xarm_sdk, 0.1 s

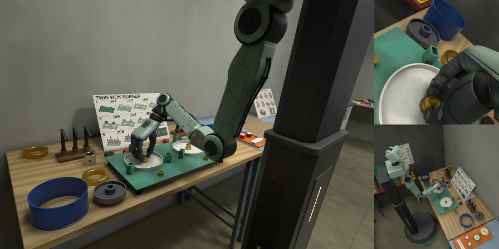R 454 136 67, 0 1 -100, -9 100 1, 18, tips 20 35 148, 31 71 150, 8 73 150, -13 49 79. Base. Camera -289 588 503, 70 -65 -30, -65 -75 10
arm.set_servo_cartesian([454.1, 135.8, 67.4, 179.6, 0.2, -175.0])
arm.set_gripper_position(132)
arm.move_thumb(20.0, 35.1, 148.2)
arm.move_index(30.8, 70.9, 150.2)
arm.move_middle(8.3, 73.3, 149.7)
arm.move_ring(-13.3, 48.7, 79.4)
base.move(0.0, 0.0, 0.0)

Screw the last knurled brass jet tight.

arm.set_servo_cartesian([454.2, 135.2, 67.4, 179.6, 0.2, -175.0])
arm.set_gripper_position(1)
arm.move_thumb(23.5, 72.1, 133.7)
arm.move_index(28.0, 52.5, 142.7)
arm.move_middle(7.2, 58.8, 142.3)
arm.move_ring(-13.3, 48.7, 75.9)
